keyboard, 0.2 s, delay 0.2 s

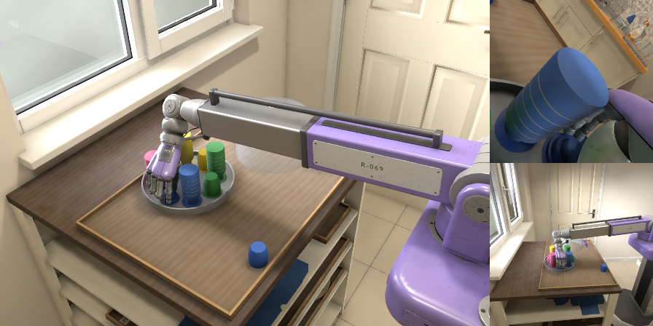R -222 815 939, -10 100 1, -26 -1 -97, 38, tips 15 19 122, 21 71 123, 4 72 124, -13 65 120, -28 66 108. Base. Camera 856, -2 61 79, 100 3 0

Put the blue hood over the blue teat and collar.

> z12 thumb 0 -2 0 index 0 6 0 middle 0 5 0 ring 0 9 0 little 0 7 0
